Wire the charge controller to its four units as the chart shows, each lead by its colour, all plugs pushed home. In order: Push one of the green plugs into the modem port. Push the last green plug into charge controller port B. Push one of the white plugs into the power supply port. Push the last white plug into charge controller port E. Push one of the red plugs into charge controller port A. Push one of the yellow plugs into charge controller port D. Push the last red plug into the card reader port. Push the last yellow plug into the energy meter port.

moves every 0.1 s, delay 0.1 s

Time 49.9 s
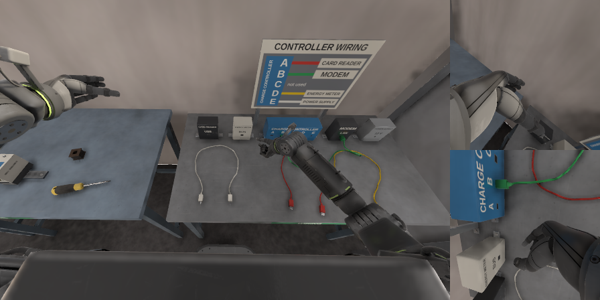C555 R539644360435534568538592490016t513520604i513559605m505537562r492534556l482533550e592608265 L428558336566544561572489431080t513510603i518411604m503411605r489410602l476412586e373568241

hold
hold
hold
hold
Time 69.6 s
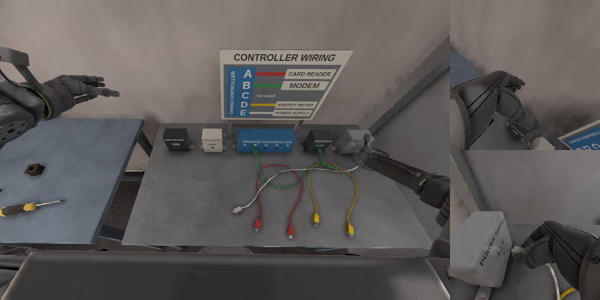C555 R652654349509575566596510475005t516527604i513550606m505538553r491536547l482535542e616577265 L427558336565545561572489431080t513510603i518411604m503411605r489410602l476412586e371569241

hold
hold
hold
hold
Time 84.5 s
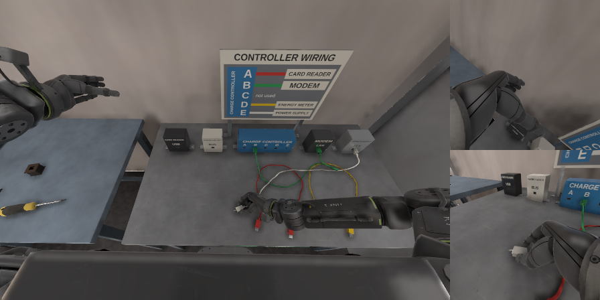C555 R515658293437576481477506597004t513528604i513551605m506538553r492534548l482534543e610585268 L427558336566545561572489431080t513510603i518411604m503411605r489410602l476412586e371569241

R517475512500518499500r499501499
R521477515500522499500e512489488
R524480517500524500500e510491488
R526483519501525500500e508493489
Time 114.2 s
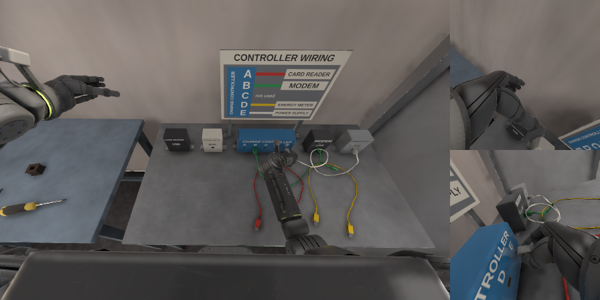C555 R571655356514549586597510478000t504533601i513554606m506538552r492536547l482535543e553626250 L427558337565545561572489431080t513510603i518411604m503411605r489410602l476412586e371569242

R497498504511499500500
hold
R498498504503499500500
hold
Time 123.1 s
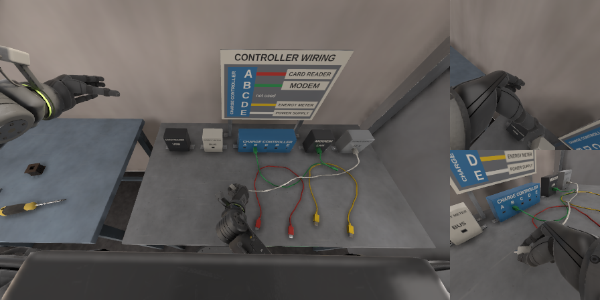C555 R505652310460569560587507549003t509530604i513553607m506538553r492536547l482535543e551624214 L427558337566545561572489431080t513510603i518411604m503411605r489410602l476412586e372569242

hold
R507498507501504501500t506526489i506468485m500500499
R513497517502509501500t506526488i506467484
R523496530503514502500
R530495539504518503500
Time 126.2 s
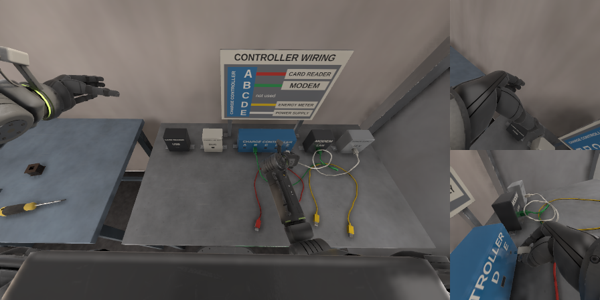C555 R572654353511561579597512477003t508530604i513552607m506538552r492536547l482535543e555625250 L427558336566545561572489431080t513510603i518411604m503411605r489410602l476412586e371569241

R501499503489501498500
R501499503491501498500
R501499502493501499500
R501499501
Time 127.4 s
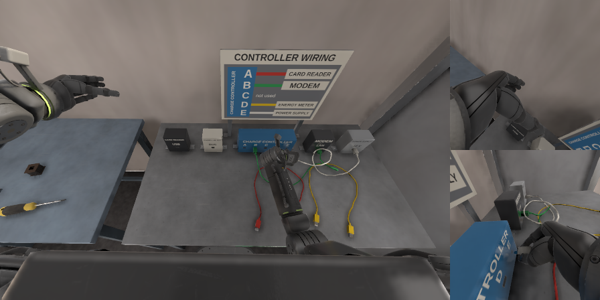C555 R572654354514569571597507475003t508530604i513552607m506538552r492536547l482535543e553624254 L427558336566545561572489431080t513510603i518411604m503411605r489410602l476412586e371569241

R500500502
R500500502503502495500
R500500502
R500499502
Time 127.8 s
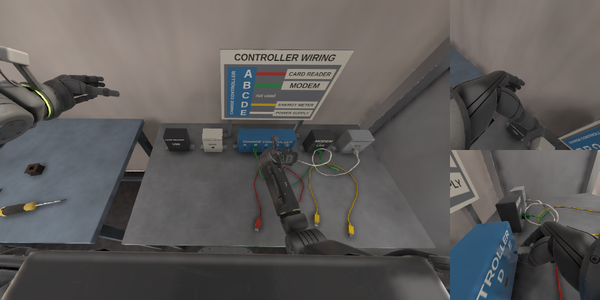C555 R572654355520565573596501473003t508530604i513552607m506538552r492536547l482535543e553624255 L427558336566545561572489431080t513510603i518411604m503411605r489410602l476412586e371569241

R500499502
R500500502
R499500502500500501500
R499500502500501502500
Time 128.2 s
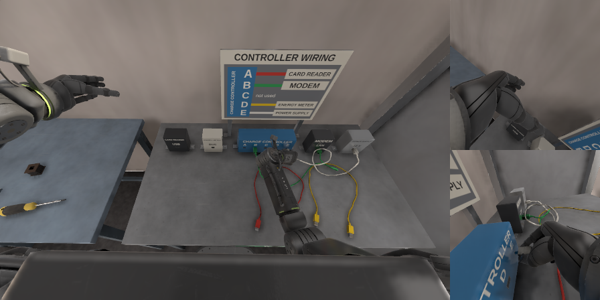C555 R572654356521565573596500473003t507530604i513552607m506538552r492536547l482535543e552624256 L427558336566545561572489431080t513510603i518411604m503411605r489410602l476412586e371569242

R499500503501502503500
R499500504501502503500
R499500504501502503500
R500500504
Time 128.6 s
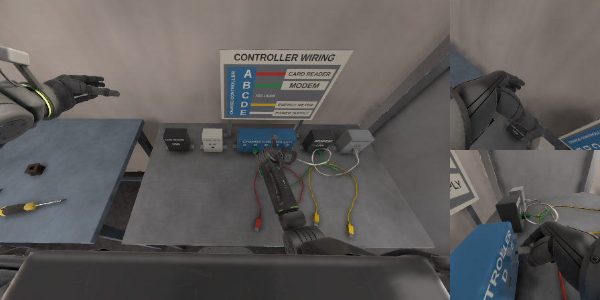C555 R571654356521565573596503471003t507530604i513552607m506538552r492536547l482535543e551624257 L427558337566545561572489431080t513510603i518411604m503411605r489410602l476412586e371569242

hold
hold
hold
R500500503502500501500t509529486i507465482r500500499
R501500503504500501500t509530486i507464482
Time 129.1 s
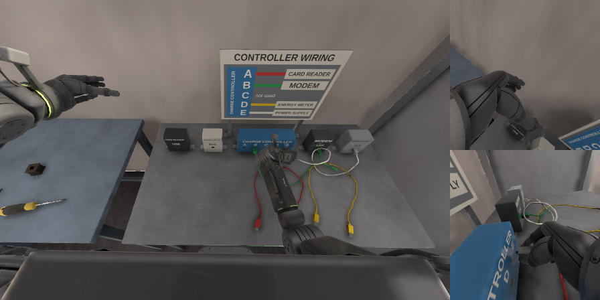C555 R571654357521565573595504470002t507530604i513552607m506538552r492536548l482535543e551624258 L427558337566545561572489431080t513510603i518411604m503411605r489410602l476412586e371569242

R501500503506500501500i507464481
R502501503506500500500
R502501503506500500500
R501502503505499500500
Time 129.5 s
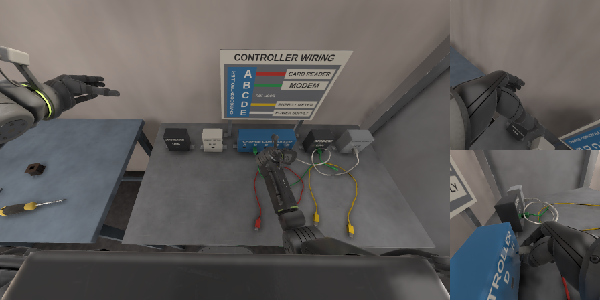C555 R572654357521561576595506469001t505531604i513553607m506538552r492536547l482535543e551624257 L427558337566545561572489431080t513510603i518411604m503411605r489410602l476412586e371569242

R500501503503499500500
hold
R499500503499500500500
hold
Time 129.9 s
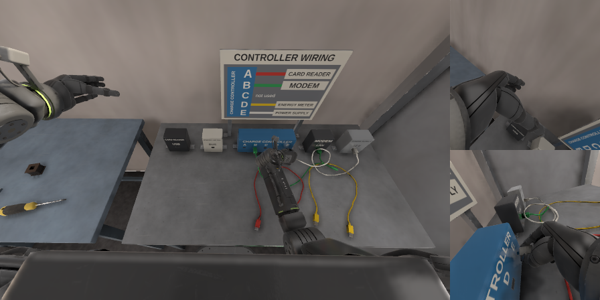C555 R572654357521559578595507470001t504532603i514552607m506538552r492536547l482535543e551624256 L427558337566545561572489431080t513510603i518411604m503411605r489410602l476412586e371569242

hold
hold
hold
R499500502499500500500t511525489i505466484
R498499502498501500500t511523491i505469486
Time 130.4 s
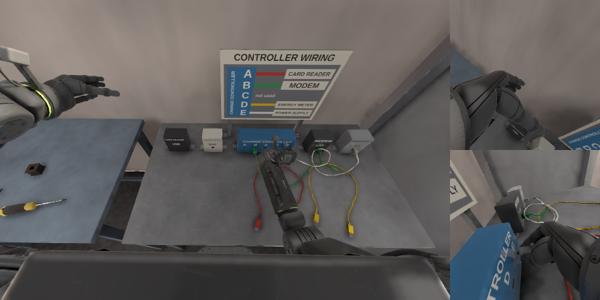C555 R572654357521560577595506469001t504532603i514553607m506538552r492536547l482535543e551624257 L427558337565545561572489431080t513510603i518411604m503411605r489410602l476412586e371569242

R498499502498503501500t511521492i505470487
R498499501498503501500t510520493i504472488
R498499501498503501500t510519493i504472489
R499500501499502500500t510519493i505473489
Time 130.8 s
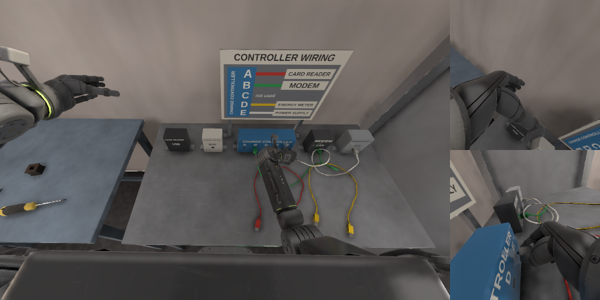C555 R571654357523562575594506466002t505531604i513553607m506538552r492536547l482535543e550623258 L427558337566545561572489431080t513510603i518411604m503411605r489410602l476412586e371569242

hold
Ri504474490
Rt509519494
Rt509518494
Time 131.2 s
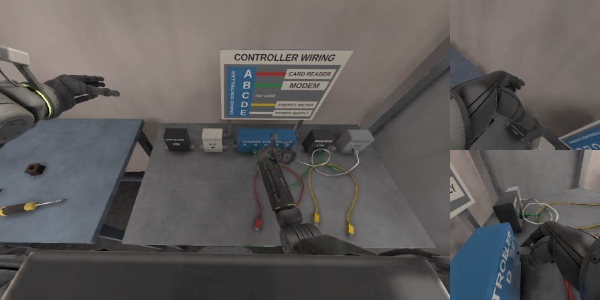C555 R571654357525562575593505465002t505531604i513553607m506538552r492536547l482535543e549623259 L427558337566545561572489431080t513510603i518411604m503411605r489410602l476412586e371569242

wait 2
Rt509516495i504477492m500500501r500500501
R500499500t508505498i502488496m500498503r500499503l501499502
Rt508493500i501502498m499500505r500498507l501499505
R501499500t507489500i500506498m499499505r500499505l501498506
R502499499t506489501i500506498m500500504r500499504
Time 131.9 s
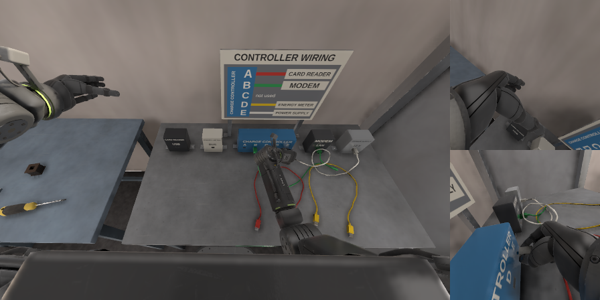C555 R571654357524562575594505465006t510527604i513555607m505537556r492534551l482533546e550623258 L427558337566545561572489431080t513510603i518411604m503411605r489410602l476412586e371569241

R502499497t505489501i500505498m500500502r500500503l500500503
R503500494499497500500t505490501i499502499m500500502l500500501
R503501492497494500500t505491501i499500500m500500504l500500501
R504502488495489499500t504493501i500499501r500500501
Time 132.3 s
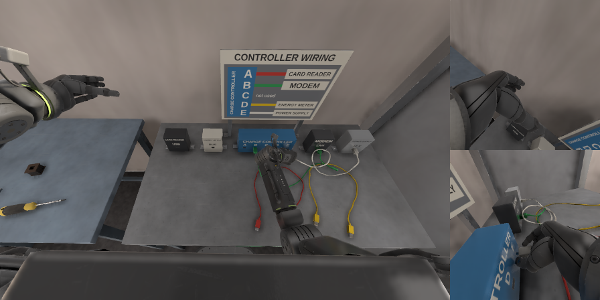C555 R572654356523562575594505466017t513519604i513560604m505537559r492534555l482533550e551624256 L427558336566545561572489431080t513510603i518411604m503411605r489410602l476412586e371569242

R504502486493484499500m500500502
R504502485492480499500t498503500m500500501
R503501486492478499500t497505500
R503501488493482499500
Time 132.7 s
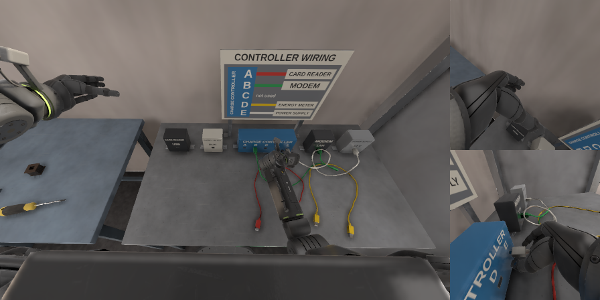C555 R572655351511568572599502483020t515515605i513560605m505537562r492534555l482533550e557626248 L427558336566545561572489431080t513510603i518411604m503411605r489410602l476412586e371569241

R502500492495486499500
R502500495497492499500
R501500498
hold
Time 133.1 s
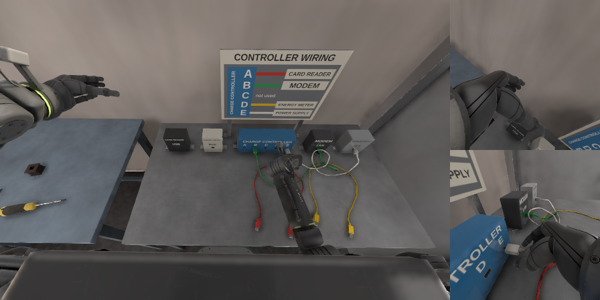C555 R572655349501572569600500498016t513519605i513559605m505536562r492534555l482533550e561626244 L427558336566545561572489431080t513510603i518411604m503411605r489410602l476412586e371569241

hold
R503500497t500503500i500497500
R504500496t500505500i500495500
R504500496t500506500i500495500
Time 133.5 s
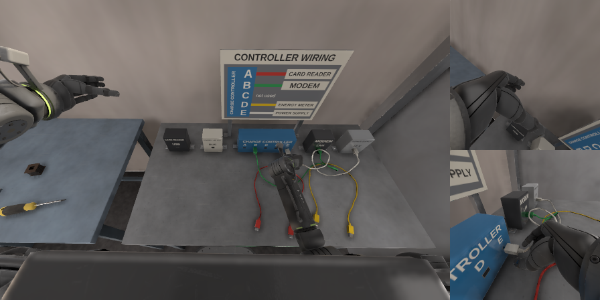C555 R573655349501572569600500499013t513521605i513557605m505536562r492534555l482533550e561626244 L427558336566545561572489431080t513510603i518411604m503411605r489410602l476412586e371569241

Rt500505500i500495500
Rt500505500i500495500
Rt500505500i500495500
Rt500505500i501494500
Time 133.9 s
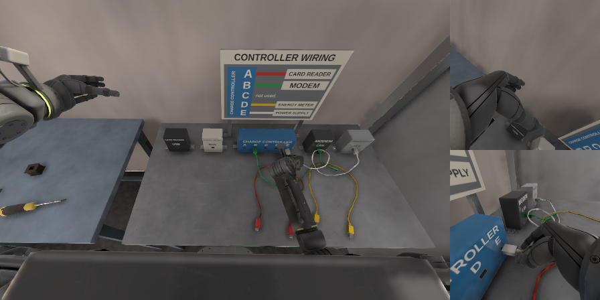C555 R573655348501572569600500499004t513527605i513551606m505536562r492534555l482533550e562626244 L427558336566545561572489431080t513510603i518411604m503411605r489410602l476412586e371569241

Rt500506500i501494500
Rt500506500i501494500
Rt500503499i501494499
Rt500500499i501493498
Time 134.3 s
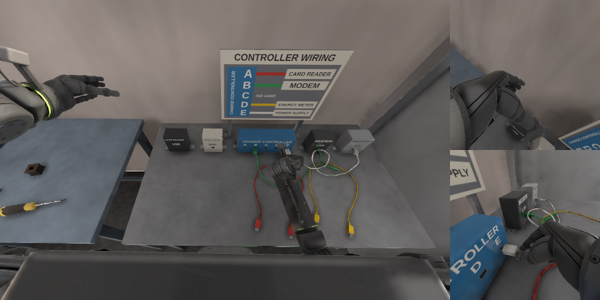C555 R573655348501572569600500499000t512531605i514547606m505536562r492534555l482533550e562626244 L427558336566545561572489431080t513510603i518411604m503411605r489410602l476412586e371569241

Rt501507498
Rt501512497i501490497m500500498r500500499l500500499
Rt501518495i502486495m500500497r500500497l500500498
Ri502485494l501500498
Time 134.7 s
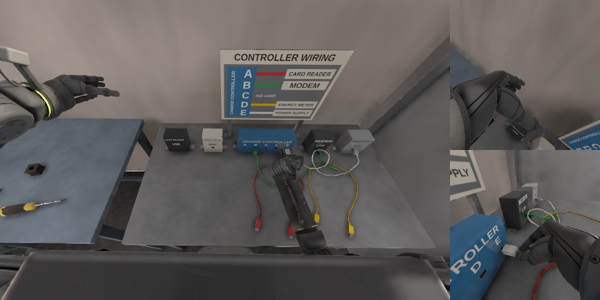C555 R573655348501572569600500499000t512531605i514546606m505537561r492534554l482533549e562626244 L427558336566545561572489431080t513510603i518411604m503411605r489410602l476412586e371569241

R500499500t502517494m500500497l501500498
R499498500i503485494m500500497r500500498l501500498
R499498500r500500498
R499498501m500500497r500500498l500500498
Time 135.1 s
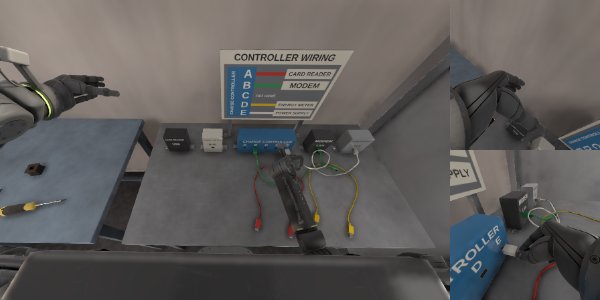C555 R573655348501572569600500499000t512533605i517546606m505537557r492534552l483533547e561626244 L427558336566545561572489431080t513510603i518411604m503411605r489410602l476412586e371569241

R499498502
R499499503m500500497r500500498l500500498
R499499503
R499500503
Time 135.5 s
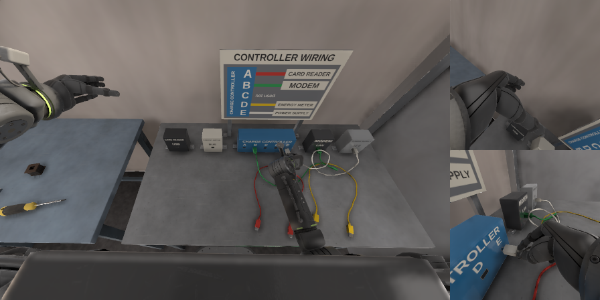C555 R573655349501572569600500498000t512533605i519546606m505537554r492534549l483533545e561626245 L427558337565545561572489431080t513510603i518411604m503411605r489410602l476412586e371569242

Rm500501498r499501498l500501499
R499500503
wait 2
R498500503r500501499l500501499
R497500503t503520491i499479490
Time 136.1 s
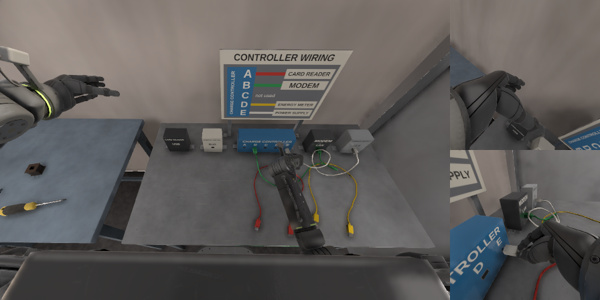C555 R573655349501572569600500498000t511534605i519546606m505538553r491535548l482534544e561626245 L427558337565545561572489431080t513510603i518411604m503411605r489410602l476412586e371569242

R496501503t503522490i499477489
R496501502t504522490r500501500
R497501502i503476488
hold
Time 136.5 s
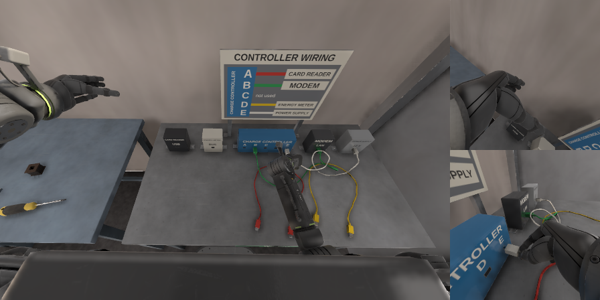C555 R572655349501572569600500498000t509534604i514547606m505538553r492536547l482535543e560626245 L427558337566545561572489431080t513510603i518411604m503411605r489410602l476412586e371569242

hold
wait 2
R499499502
R499498502
hold
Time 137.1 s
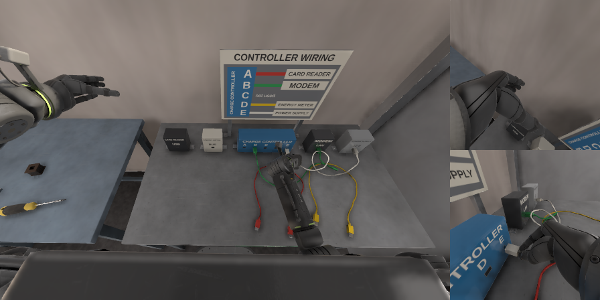C555 R571655350501572569600500498000t509534604i514547606m505538553r492536547l482535543e560626245 L427558337565545561572489431080t513510603i518411604m503411605r489410602l476412586e371569242

R500498503
R500498504
hold
R499499504
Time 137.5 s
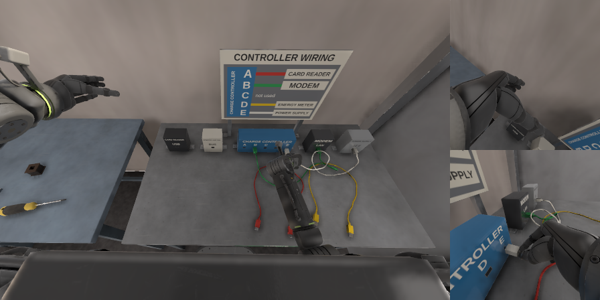C555 R572654350501572569600500498000t509534604i514547606m505538553r492536547l482535543e560626246 L427558337565545561572489431080t513510603i518411604m503411605r489410602l476412586e371569242

hold
hold
R498500504
R497500504
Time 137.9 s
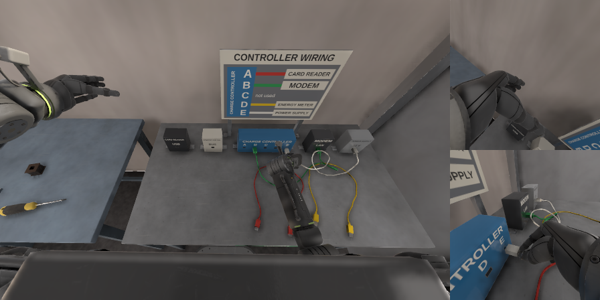C555 R571654350501572569600500498000t509534604i514547606m505538553r492536547l482535543e560626246 L427558337565545561572489431080t513510603i518411604m503411605r489410602l476412586e371569242

R496499504
R496499504
R497500504
R498501504
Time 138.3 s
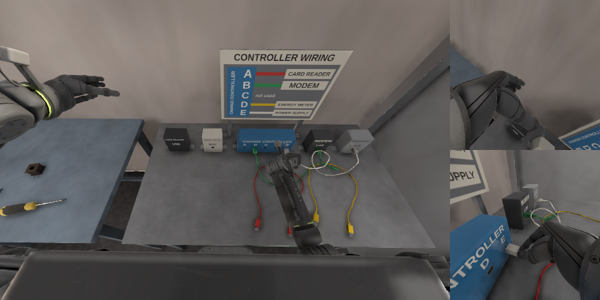C555 R571654350502572569600500498000t510535604i513547606m505538553r492536547l482535543e559626246 L427558337565545561572489431080t513510603i518411604m503411605r489410602l476412586e371569242

hold
hold
R500500504
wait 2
R501500505
R501499505
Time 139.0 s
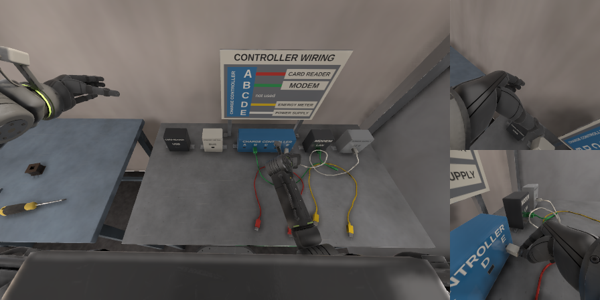C555 R571654350501572569600500498000t512538603i513547606m505538553r492536547l482535543e559626246 L427558337566545561572489431080t513510603i518411604m503411605r489410602l476412586e371569242

R501499506
R501499507
R500499508
R500500509
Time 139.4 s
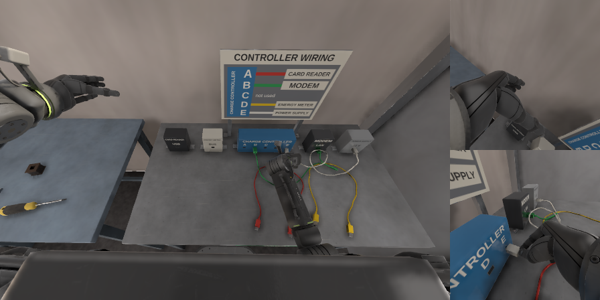C555 R571654351501573569600500498000t512538603i513547606m505538553r492536547l482535543e559626247 L427558337566544561572489431080t513510603i518411604m503411605r489410602l476412586e371569242

hold
hold
hold
R498500509
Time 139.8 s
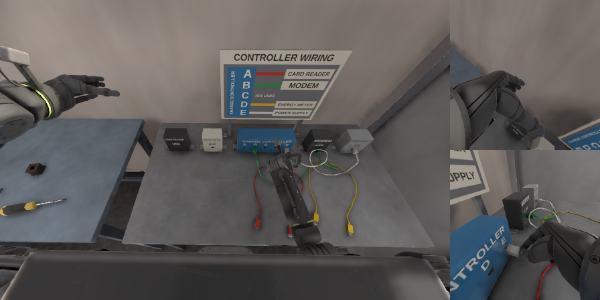C555 R571654351502573569600500498000t512539603i513547606m505538553r492536547l482535543e559626248 L427558337565544561572489431080t513510603i518411604m503411605r489410602l476412586e371569243

R498500510
R498500511
R498501512
R498502511
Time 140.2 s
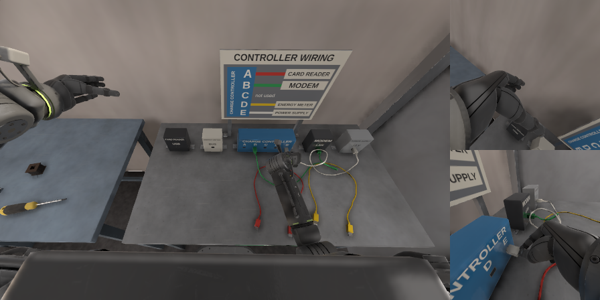C555 R571654352502573569600500498000t512539603i513548606m505538553r492536547l482535543e559626249 L427558337565544561572489431080t513510603i518411604m503411605r489410602l476412586e371569243

R497501510
R497502510
R497502510
hold
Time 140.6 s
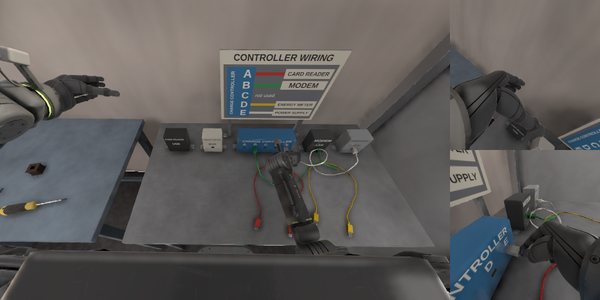C555 R571653353502573569600500497000t511540603i513548607m505538553r492536547l482535543e558626250 L427558337565544561572489431080t513510603i518411604m503411605r489410602l476412586e371569243

hold
R499502506t503512495i504477491
R500502503t503509496i504480492
R501502500t502507497i503482493
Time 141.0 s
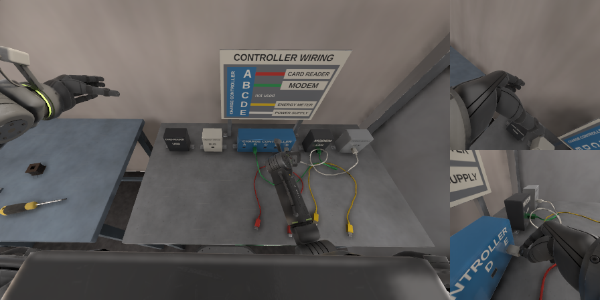C555 R571653352502572569600500498000t512540603i513548607m505538553r492536547l482535543e559626249 L427558337565544561572489431080t513510603i518411604m503411605r489410602l476412586e371569243

R501501498t502506498i503483494
R501501497t502506498i503484495
R500501496t502505498i503485495
Rt501505498i502486495
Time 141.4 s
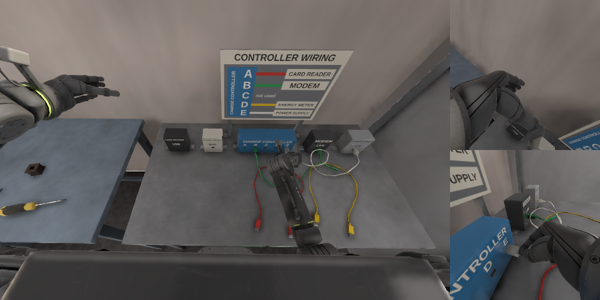C555 R571653350501572569600500498000t513539603i514546606m505538553r492536547l482535543e559626246 L427558337566545561572489431080t513510603i518411604m503411605r489410602l476412586e371569242

Rt500505499i501488496
Rt500507498m500500501
Rt501507498
Rt501509497
R501500499m500500501r500500501l500500501
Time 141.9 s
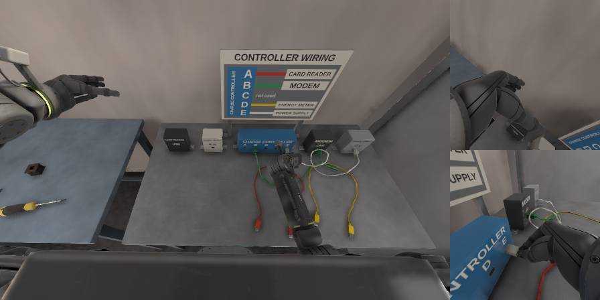C555 R571653350501572569600500499000t512536605i514543605m505538554r492536547l482535543e560626245 L427558336566545561572489431080t513510603i518411604m503411605r489410602l476412586e371569241

R501499499t501507498i501493498m500500501
R501497499t501497500i500503500m500499504r500499504
R501490496t500486500i499514500m500498506r500499503l501499504
R501481492t500482500i498518500m500499507r500498506l500499503
R500475486500497500500i499515499m500500505r500499504e509500489
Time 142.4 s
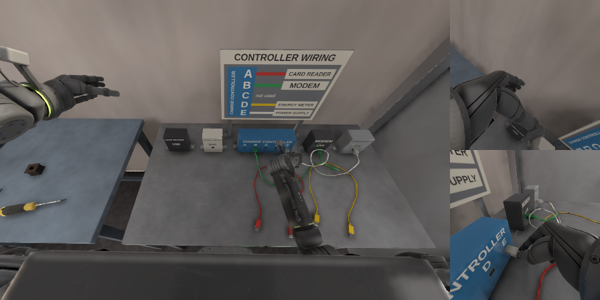C555 R571651349501572569600500499006t513526605i513552606m505536559r492535551l482534546e560626244 L427558336566545561572489431080t513510603i518411604m503411605r489410602l476412586e371569241

R499474481500491500500r500499504l500500501
R497479479500484500500l500500501
R496486479500479500500m500500501
R494492480499476500500l500500501
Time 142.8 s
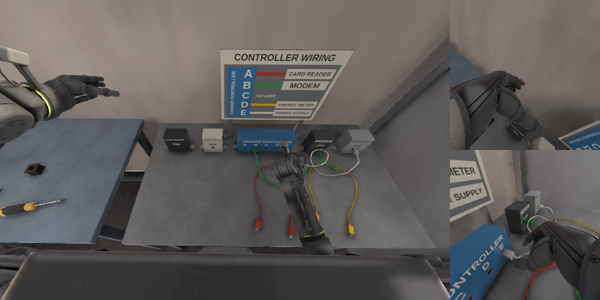C555 R570644343491572568599500512019t512517605i513561605m505536562r492534555l482534548e566625237 L427558336566545561572489431080t513510603i518411604m503411605r489410602l476412586e371569241

R493496481499475499500l501499502
R492498482499475499500l501499502e541486475
R491499482500474500500
R491500482500474500500
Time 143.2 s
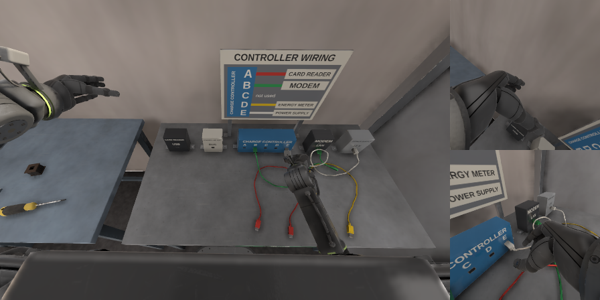C555 R567643337474573563592499539019t512517605i513561605m505536562r492533555l482533550e578622228 L427558337566545561572489431080t513510603i518411604m503411605r489410602l476412586e371569241

R491501482499474500500
R491502482499474500500
R491503482499474500500
R491503483499475500500
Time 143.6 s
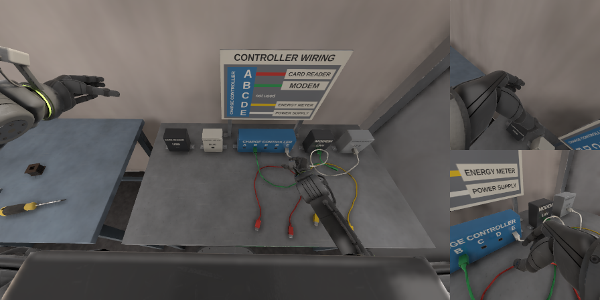C555 R563644332457574552577499564019t512517605i513561605m505536562r492533556l482533550e592614223 L427558337566545561572489431080t513510603i518411604m503411605r489410602l476412586e371569242

R491502483500475500500e543467500
R491503483499475500500
R491503483499474500500
R490503484499474500500
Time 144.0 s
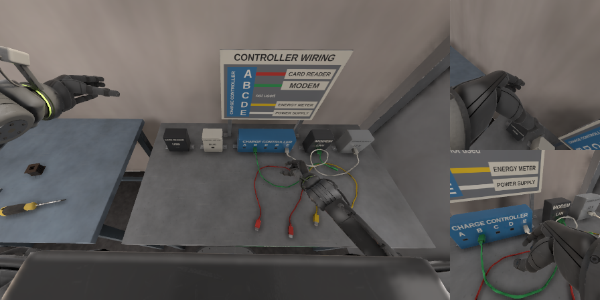C555 R559645326445575538556500583019t512517605i513561605m505536562r492533556l482533550e605604224 L427558337566545561572489431080t513510603i518411604m503411605r489410602l476412586e371569242

R490503484499474500500
R490503484499474499500
R490503484499474499500
R490503484499474500500
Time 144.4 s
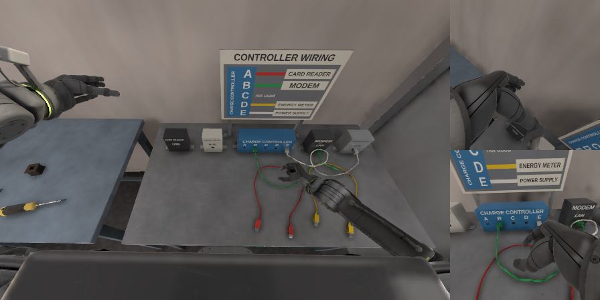C555 R555646321437575519530500596019t512517605i513561605m505536562r492533556l482533550e615592230 L427558337565545561572489431080t513510603i518411604m503411605r489410602l476412586e371569242

R490503484500474500500
R490502484500475500500
R491503484500476500500
R492502485500478500500
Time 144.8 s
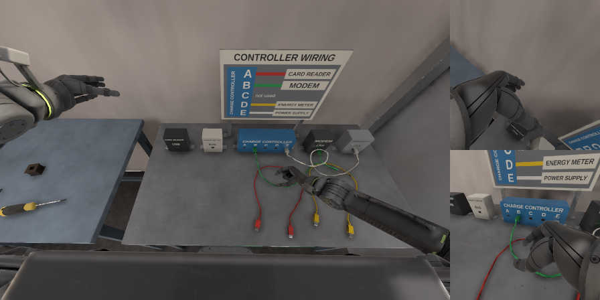C555 R550647315434575501501500600019t512517605i513561605m505536562r492533556l482533550e621580240 L427558337565545561572489431080t513510603i518411604m503411605r489410602l476412586e371569241

R495502488500482500500
R495501491500486500500
R497501493500489499500
R497501494500490499500
